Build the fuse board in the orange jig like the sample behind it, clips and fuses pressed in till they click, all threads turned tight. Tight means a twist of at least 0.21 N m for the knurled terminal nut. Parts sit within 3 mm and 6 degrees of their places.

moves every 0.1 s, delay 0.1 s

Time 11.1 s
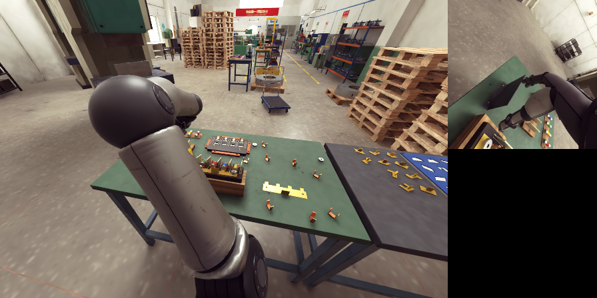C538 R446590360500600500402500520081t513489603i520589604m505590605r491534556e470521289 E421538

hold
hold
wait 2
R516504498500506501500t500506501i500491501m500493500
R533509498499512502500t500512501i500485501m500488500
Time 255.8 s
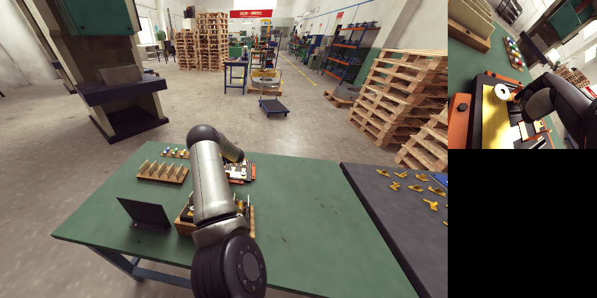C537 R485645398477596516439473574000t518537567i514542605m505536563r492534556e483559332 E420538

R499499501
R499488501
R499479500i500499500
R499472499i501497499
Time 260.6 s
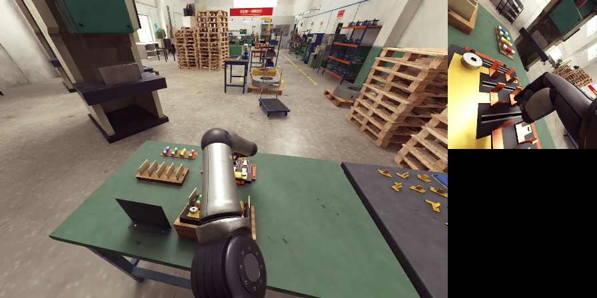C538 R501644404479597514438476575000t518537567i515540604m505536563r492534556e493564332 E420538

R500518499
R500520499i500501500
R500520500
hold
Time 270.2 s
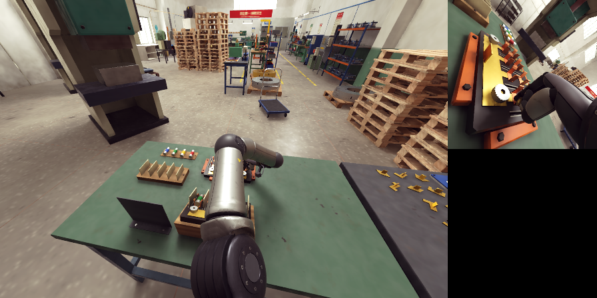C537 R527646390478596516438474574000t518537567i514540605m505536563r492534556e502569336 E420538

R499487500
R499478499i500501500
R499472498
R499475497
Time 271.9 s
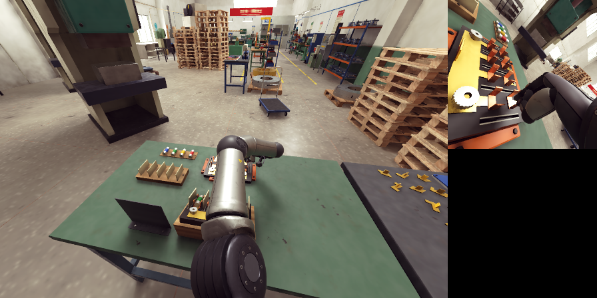C538 R529641398479597514438476575000t518537567i515540604m505536563r492534556e504571334 E420538

R499517499
R499516499
R500519498i499504502
R500520499
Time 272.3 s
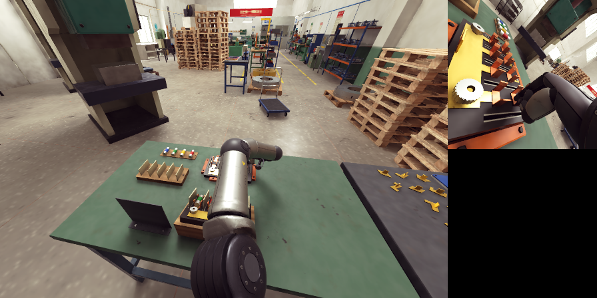C538 R529645400479597515438475575000t518537567i515539604m505536563r492534556e506574335 E420538

R500521499i499503501
Ri500501500
R500519500
R500513500i499502501
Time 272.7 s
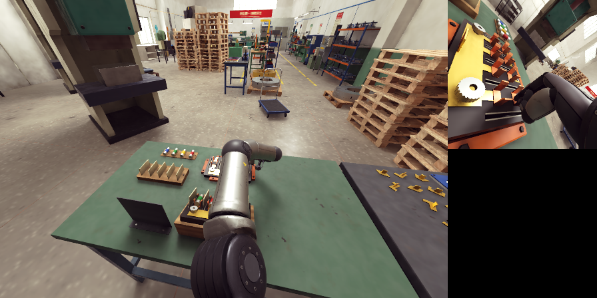C537 R528645401478596516438474574000t518537567i515540604m505536563r492534556e507575336 E420538

R500504499i499504501
R500494499i499503501
R499483500i500501500
R499475500
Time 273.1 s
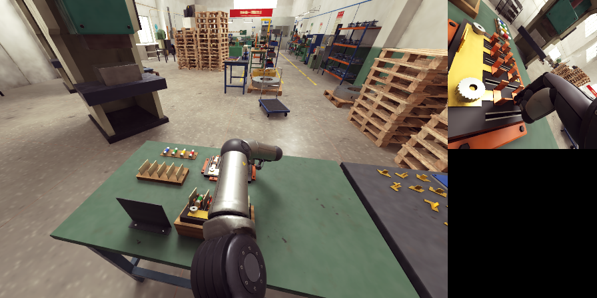C538 R529645399478597514438475575000t518537567i515539604m505536563r492534556e506574335 E420538

R499471498
R499479497i500501500
hold
Ri500501500
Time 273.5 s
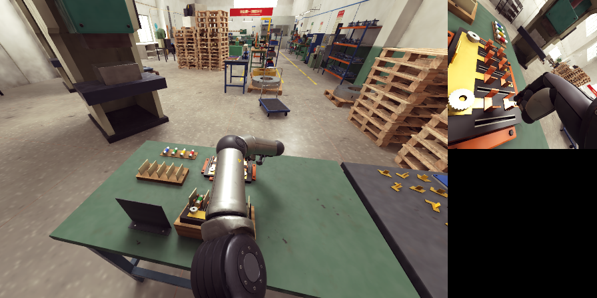C538 R529637398479597514438476575000t518537567i515538604m505536563r492534556e503570334 E420538

Ri500501500
hold
Ri499503501
R498500490
R496500475i500501501
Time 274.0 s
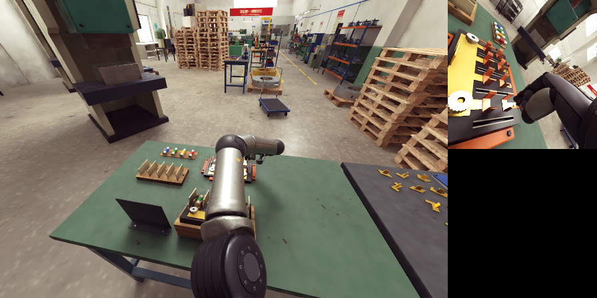C538 R529637398479597514438476575000t518537567i515538604m505536563r492534556e503570334 E420538

R494505467i500501500
R494513470i500501500
R496519481
R498521491i500499500
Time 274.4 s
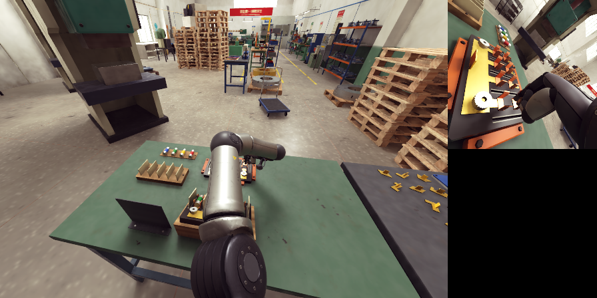C538 R528638390479597514439475575000t518537567i515539604m505536563r492534556e499567333 E420538

R500519496
R499518498i500499500
R499518499i500501500
R500518499
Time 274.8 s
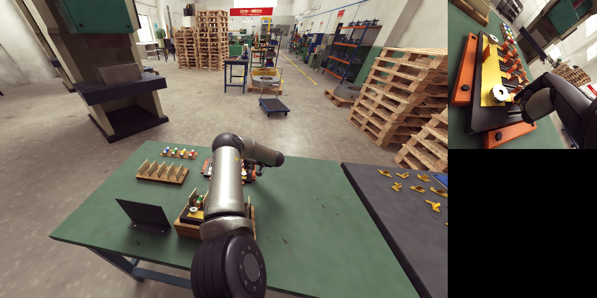C538 R527645388479597514438475575000t518537567i515539604m505536563r492534556e501568334 E420538

R500522499
R499523500i500501500
hold
hold
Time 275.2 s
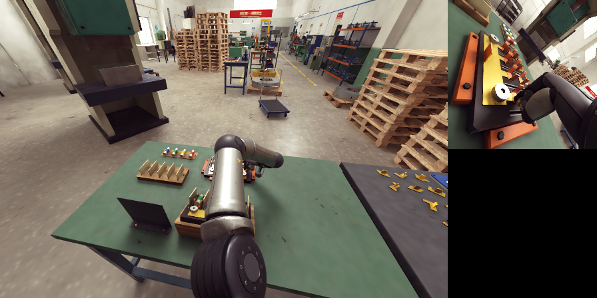C537 R527646391478596516438474574000t518537567i515539604m505536563r492534556e502570336 E420538

R500518500i500501500
R500509499
R500499499
R499488499
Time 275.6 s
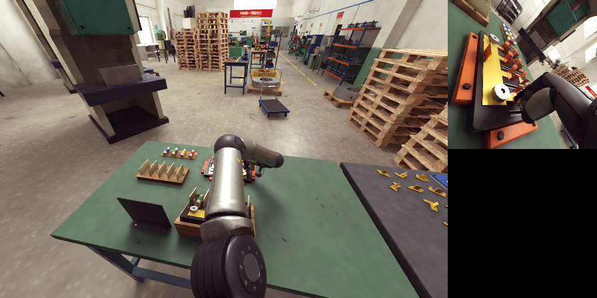C538 R527645390478596515438474574000t518537567i515539604m505536563r492534556e502570335 E420538

R499479499
R499471499
R499475497i500501500
R499485499
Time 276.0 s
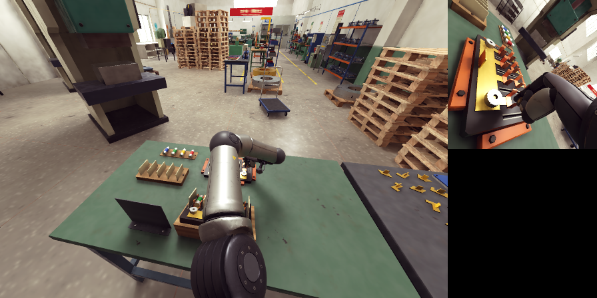C538 R527639388479597514438476575000t518537567i515538604m505536563r492534556e499567333 E420538

R499494500i500501500
Ri499500500
Ri499500500
Ri500501501
R499501499i500502501
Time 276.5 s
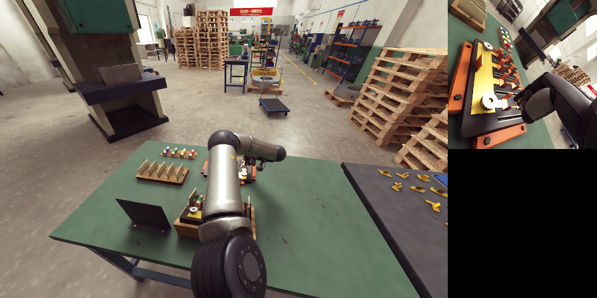C538 R527637388479597514438476575000t518537567i515538604m505536563r492534556e497566333 E420538

R498509499
R497517499
R498521499
R498519500
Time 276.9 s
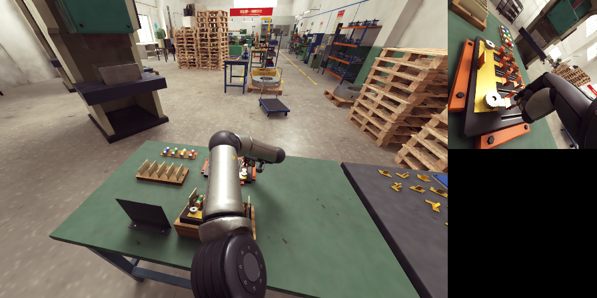C538 R527640388479597514438476575000t518537567i515540605m505536563r492534556e498566333 E420538

R499518500
R499518499
R499518499
R499521499
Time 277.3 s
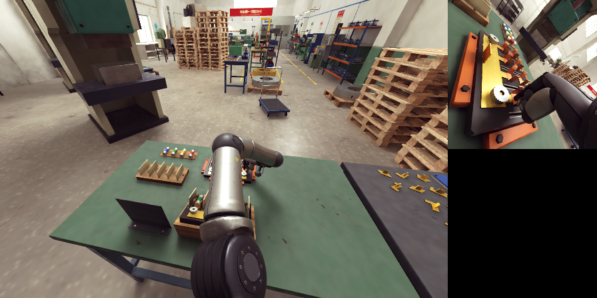C538 R527645389479597515438475575000t518537567i515540605m505536563r492534556e500569334 E420538

R499522500
R499523500i499501500
hold
R499522500i499502501
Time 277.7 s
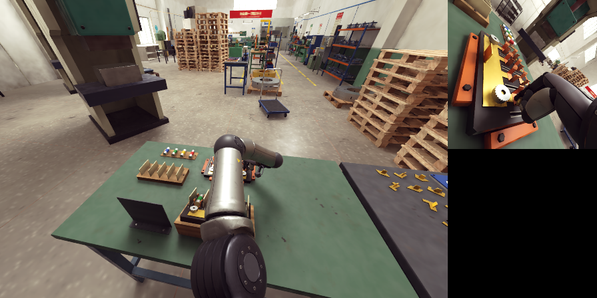C537 R526646391478596516438473574000t518537567i514540604m505536563r492534556e501570337 E420538

R500514500i499502501
R500504500
R499493501
R499483501i500499500
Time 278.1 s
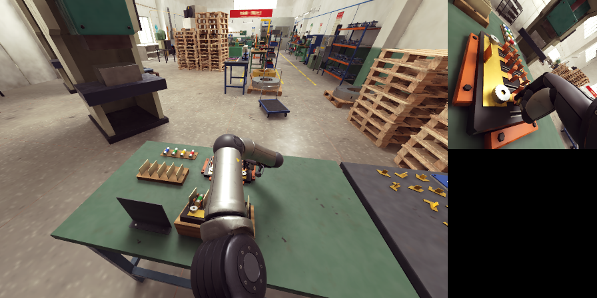C538 R527645389478596515438474574000t518537567i514541605m505536563r492534556e501569335 E420538

R499475500
R499472497
R499480497
R499490499
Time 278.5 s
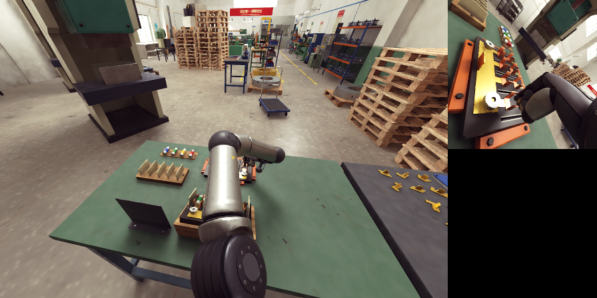C538 R527638388479597514438476575000t518537567i514540604m505536563r492534556e498566333 E420538

hold
hold
hold
hold
Rt500500502i500503501
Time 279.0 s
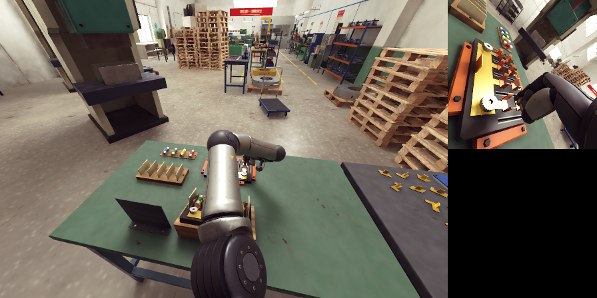C538 R527637388479597514438476575000t518537567i515540604m505536563r492534556e497565333 E420538

Rt499498515i498515503
Rt497484532i498532503
Rt496464534i499542500
Rt496456520i500536496
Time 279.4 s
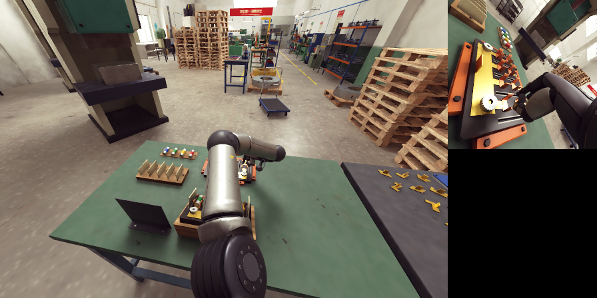C538 R527637388479597514438476575005t516530591i513560608m505536563r492534556e497565333 E420538

Rt498468505
Rt499483498
hold
hold
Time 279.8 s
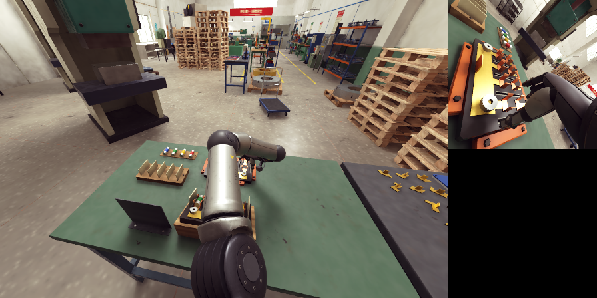C538 R527637388479597514438476575057t513491603i513585605m505536563r492534556e497565333 E420538

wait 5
R499491499t500510501i500496500
R499485499t500517501i500489500
R499485499
R499490499t500512500i500494499
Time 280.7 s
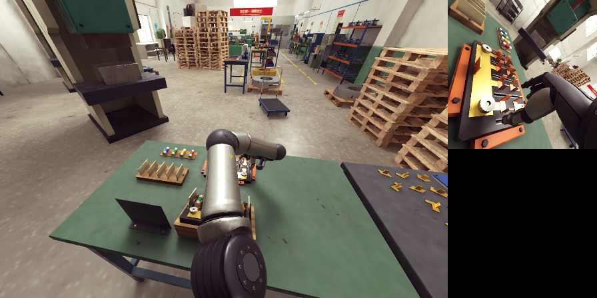C538 R527634388479597514438476575042t513502604i513576607m505536563r492534556e496565333 E420538

Ri500492499
Rt500506500i500490500
Rt500505500i500496500
Ri500496500
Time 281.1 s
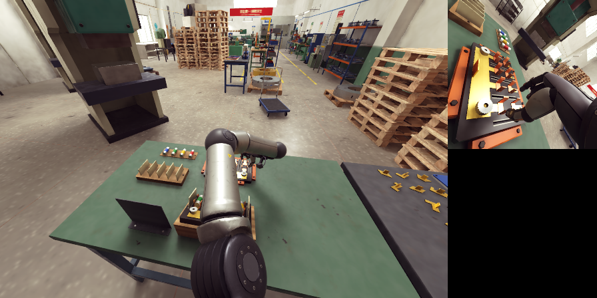C538 R527633388479597514438476575028t513511604i513566605m505536563r492534556e496564333 E420538

Rt500503500
Rt501510499i501487498m500500499r500500499 B508500500
Rt500501500i500499500m500501500r500501500 B522500500
Ri499502500m500501500 B539500500
Rm500500501 B550500500
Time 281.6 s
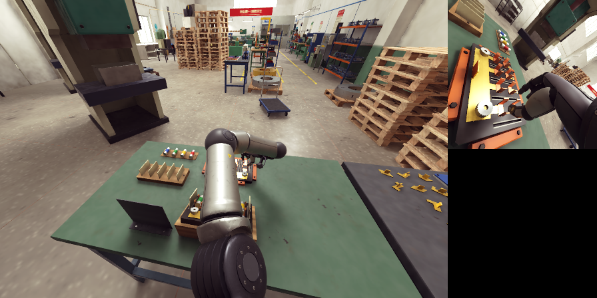C538 R526633388478597514439475575016t513518604i514558605m505537562r492534555e493564333 E420538

B553499500
Rr500499500 B548499500
B537500500
Rm500500499 B520500500
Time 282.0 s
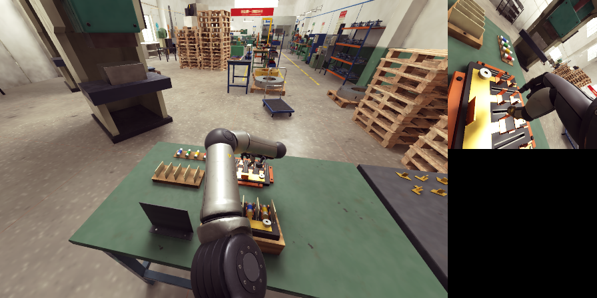C538 R527633388479597514438476575022t513515604i512563605m505537563r492534556e497564332 E420538

hold
hold
hold
hold
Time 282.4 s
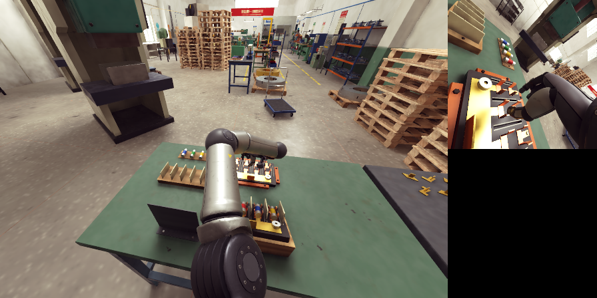C538 R527633388479597514438476575022t513515604i512563605m505537562r492533556e496564333 E420538

hold
hold
hold
R498499500500499499500
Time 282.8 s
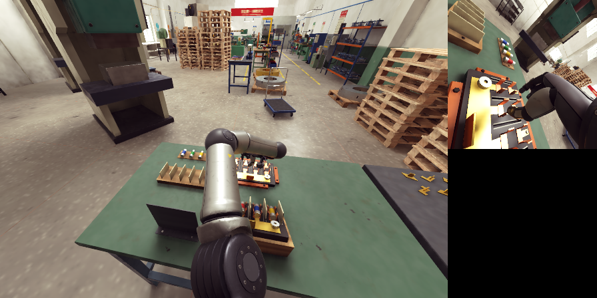C538 R527633388479597514438476575022t513515604i512563605m505537562r492533556e496564333 E420538

R485498507501494496500
R469496516502489492500
R453494525504483488500
R444493531505479486500
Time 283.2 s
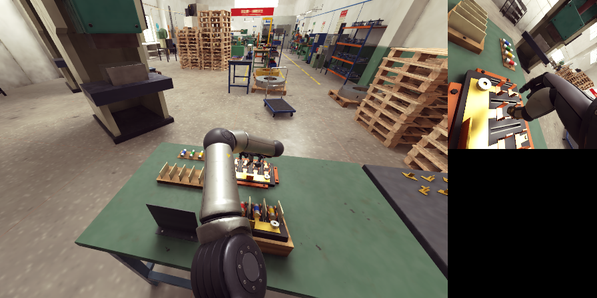C538 R523633390482597514434477571022t513515604i512563605m505537562r492533556e494563332 E420538

R439492533506477485500
R438493534508477485500
R437493534509477485500
R437493534510478485500
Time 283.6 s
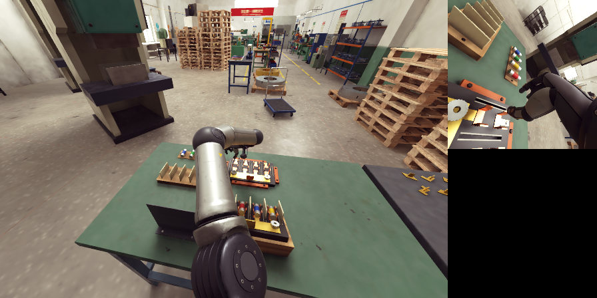C538 R505631401494598517415486552022t513515604i512563605m505537562r492533556e487562331 E420538

R437493533511478486500e486516500
R441495531511479488500
R455505523509484491500
R471515515506490495500
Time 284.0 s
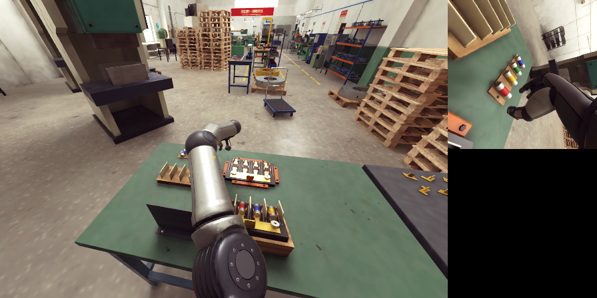C538 R485629413505596528404497527022t513515604i512563605m505537562r492533556e482566331 E420538

R487516507
R495509502502498500500
hold
hold
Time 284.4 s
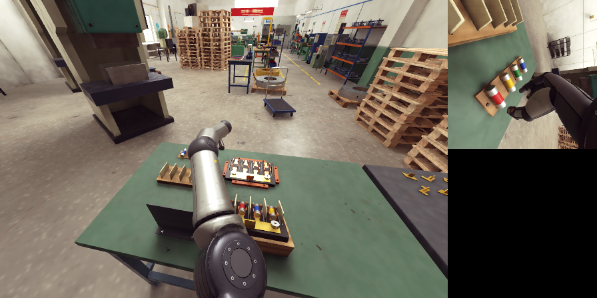C538 R477633418506594533402500518022t513515604i512563605m505537562r492533556e483571332 E420538

hold
hold
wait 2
R501499498
hold
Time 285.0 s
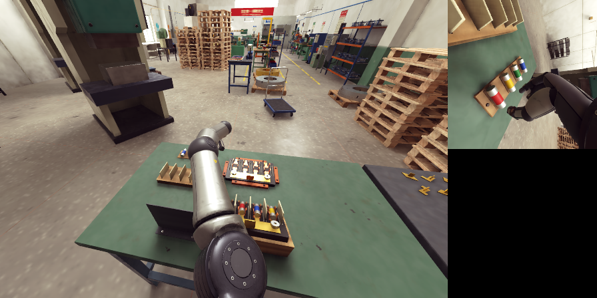C538 R477633418506594534402500518022t513515604i512563605m505537562r492533556e483571332 E420538

hold
hold
R500508497
R500519497
R501528497
